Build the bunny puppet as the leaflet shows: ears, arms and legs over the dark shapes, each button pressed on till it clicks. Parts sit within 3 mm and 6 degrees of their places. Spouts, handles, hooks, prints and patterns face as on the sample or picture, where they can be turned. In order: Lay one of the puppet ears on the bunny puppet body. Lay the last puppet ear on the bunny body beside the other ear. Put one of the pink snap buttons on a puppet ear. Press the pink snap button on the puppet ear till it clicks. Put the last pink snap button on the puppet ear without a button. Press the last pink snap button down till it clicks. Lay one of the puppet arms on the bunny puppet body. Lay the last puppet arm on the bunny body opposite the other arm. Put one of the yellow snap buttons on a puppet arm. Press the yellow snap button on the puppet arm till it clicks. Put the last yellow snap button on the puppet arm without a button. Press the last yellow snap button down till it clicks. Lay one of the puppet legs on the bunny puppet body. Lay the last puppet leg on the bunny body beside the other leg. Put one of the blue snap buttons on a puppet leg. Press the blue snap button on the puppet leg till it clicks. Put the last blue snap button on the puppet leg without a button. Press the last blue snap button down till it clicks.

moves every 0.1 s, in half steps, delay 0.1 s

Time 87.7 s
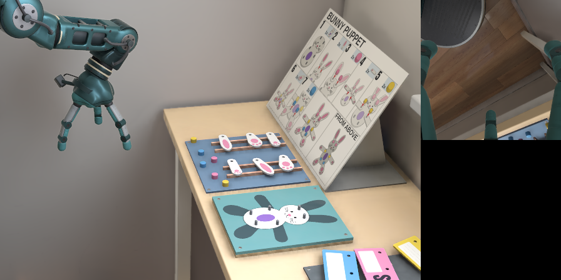C530 R441701606500600500582500557148t500416653i573542653m427542653e410617576

hold
R501494503503506497500t500506500i495497500m505497500
R505484509508516493500t500512500i490494500m510494500
R501480512510534492500i490494500m510494500
R494484513509552495500t500509500i491495500m509495500
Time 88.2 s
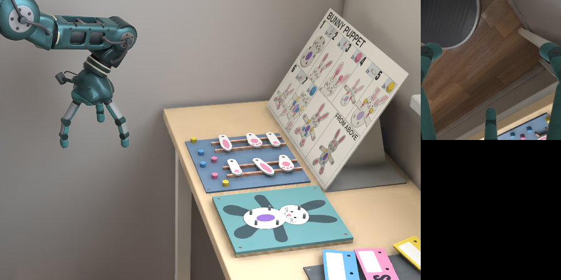C530 R441699607503600503586495550135t500424653i566538653m434538653e409617574

R487486509509564500500t500506500i491495500m509495500
R482482510508572502500t500505500i491495500m509495500
R481480507510576502500t500505500i491495500m509495500
R480478506509576504500t500507500i491495500m509495500
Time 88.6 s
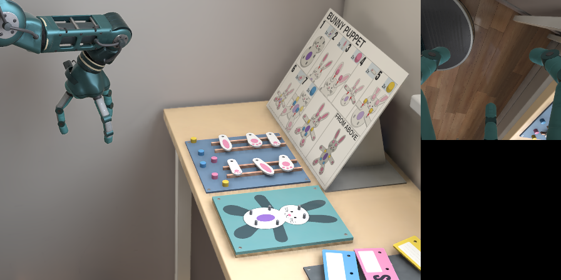C530 R439696609506600507600493506113t500433653i555532653m445532653e403619569

R478478505506576505500t500508500i490495500m510495500
R476478504506576507500t500508500i490494500m510494500
R475480502505576509500t500508500i490494500m510494500
R476480500503576508500t500508500i490494500m510494500
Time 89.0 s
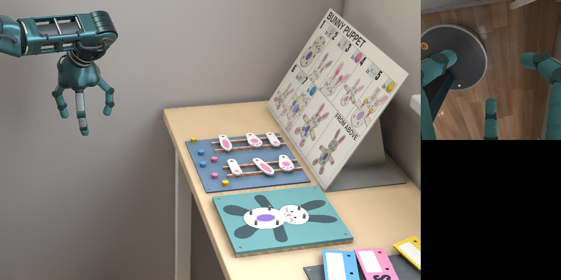C530 R435692610507599508591497459093t500441653i546526653m454526653e394619562

R476482500500574509500t500508500i490494500m510494500
R476482500500568509500t500508500i489494500m511494500
R478488494496556509500t500511500i495497500m505497500
R480494491491540509500t500512500i495497500m505497500
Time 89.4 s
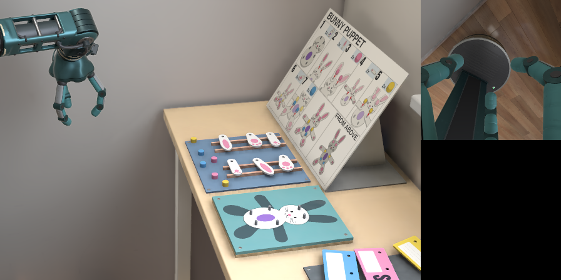C530 R429687610504600505554503416066t500451653i532519653m468519653e385618555

R486498492490524507500t500512500
Rt500504499i493496498m508496498
R499500497t500514496i480488492m520488492
Rt500502499i499499499m501499499
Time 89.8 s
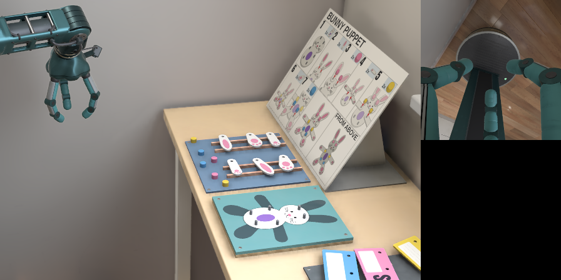C530 R427687609500600500541500409050t500463652i527516652m473516652e383618553

Rt500502501i505503502m495503502
Rt500497502i511506504m489506504 B501500498
B505500491
B511500481
